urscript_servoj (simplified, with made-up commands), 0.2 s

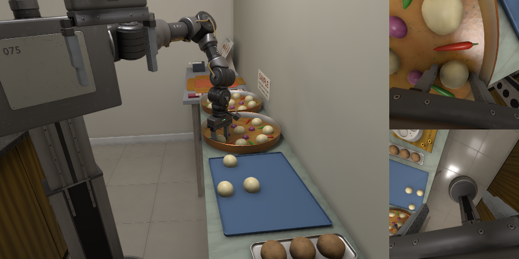R joints 149 -15 -132 79 -34 65 -163, 480 64 487, 0 0 -100, 0 -100 0, 110. L joints 77 109 -132 115 -38 -16 91, 114 594 21, 0 0 -100, 7 -100 0, 64. Torso joints 925. Base. Camera 909 -89 578, -74 51 -43, 59 80 -6
right: servoj([2.5957, -0.2692, -2.2965, 1.3859, -0.5931, 1.1304, -2.8374])
right: rq_move(0)
left: servoj([1.3516, 1.8943, -2.2967, 2.0033, -0.6656, -0.2804, 1.5823])
left: rq_move(106)
set_torso([0.925])
set_base([0.000, 0.000, 0.0000])

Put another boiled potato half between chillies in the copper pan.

right: servoj([2.5970, -0.2681, -2.2953, 1.3882, -0.5933, 1.1295, -2.8367])
left: servoj([1.3510, 1.8959, -2.2970, 2.0034, -0.6646, -0.2797, 1.5803])
set_base([0.000, 0.000, -0.0003])
